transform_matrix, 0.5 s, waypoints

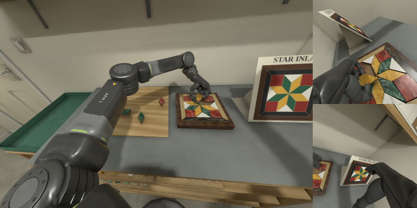R 601 -117 1228, -1 0 -100, 100 0 -1, 96, tips 15 -12 123, 21 106 124, 4 106 125, -13 107 122, -28 104 102. L 637 153 906, -18 -3 -98, -52 85 7, 18, tips 18 -23 108, 17 -68 108, 7 -45 62, -10 -42 56, -22 -42 51. Base. Head 36 35. Camera 137 52 1292, 58 48 -66, 58 -81 -8
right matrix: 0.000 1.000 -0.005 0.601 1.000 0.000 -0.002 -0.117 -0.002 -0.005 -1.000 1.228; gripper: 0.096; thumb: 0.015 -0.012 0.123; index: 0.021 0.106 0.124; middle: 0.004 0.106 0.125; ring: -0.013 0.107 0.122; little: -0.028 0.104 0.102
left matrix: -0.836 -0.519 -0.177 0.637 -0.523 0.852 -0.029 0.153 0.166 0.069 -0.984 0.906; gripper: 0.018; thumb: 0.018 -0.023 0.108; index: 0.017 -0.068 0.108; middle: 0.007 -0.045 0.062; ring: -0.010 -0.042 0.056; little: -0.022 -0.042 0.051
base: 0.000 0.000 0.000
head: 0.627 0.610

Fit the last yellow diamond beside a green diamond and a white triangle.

right matrix: 0.000 1.000 -0.005 0.599 1.000 0.000 -0.002 -0.117 -0.002 -0.005 -1.000 1.229
left matrix: -0.849 -0.496 -0.179 0.648 -0.501 0.865 -0.024 0.136 0.167 0.069 -0.984 0.901; gripper: 0.003; thumb: 0.017 -0.034 0.103; index: 0.019 -0.056 0.103; ring: -0.011 -0.042 0.056; little: -0.021 -0.041 0.051
